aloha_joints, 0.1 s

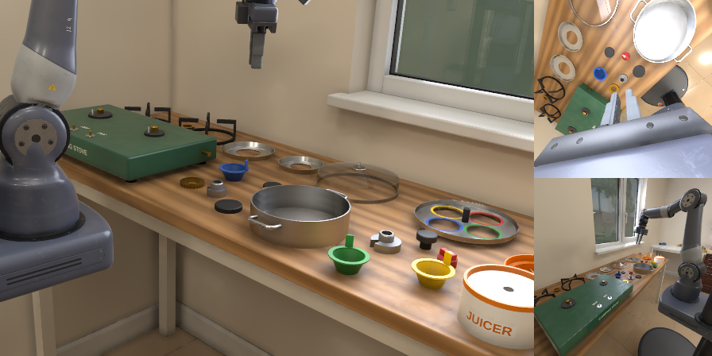R joints 15 19 71 10 87 14, 494 -77 1165, 9 15 -98, -49 -85 -18, 13. Torso joints 508. Base. Camera -343 -1011 1350, 65 69 -33, 74 -67 5
[0.267, 0.334, 1.244, 0.175, 1.514, 0.251, 0.12, 0.508, 0.000, 0.000, 0.000]

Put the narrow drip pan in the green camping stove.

[0.268, 0.333, 1.244, 0.176, 1.514, 0.250, 0.12, 0.508, 0.033, 0.029, -0.002]
